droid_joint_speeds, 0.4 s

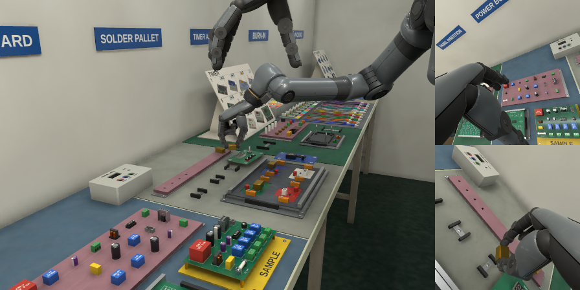R joints 5 48 -21 110 22 -64 43, 565 -325 86, 1 0 -100, 99 -14 1, 7, tips 15 29 123, 25 62 125, 6 44 65, -13 41 58. L joints 54 64 -37 132 57 -95 68, 533 143 363, 0 0 -100, -100 0 0, 96, tips 17 13 122, 29 -106 123, 6 -107 125, -18 -107 121. Torso joints 709. Base. Camera 577 711 401, 3 -95 -30, -100 -3 -1

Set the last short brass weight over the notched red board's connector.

[-0.19, 0.24, -0.20, 0.52, 0.35, 0.29, -0.60, 1.00, 0.003, 0.001, 0.000, 0.000, 0.000, 0.000, 0.000, 0.003, -0.001, 0.000, 0.003, -0.003, 0.01, 0.00, 0.01, 0.00, 0.01, -0.01, 0.00, 0.00, 0.000, 0.000, 0.000, 0.000, 0.000, 0.000, 0.000, 0.000, 0.000, 0.000, 0.000, 0.000, -0.004, 0.000, 0.000, 0.000]
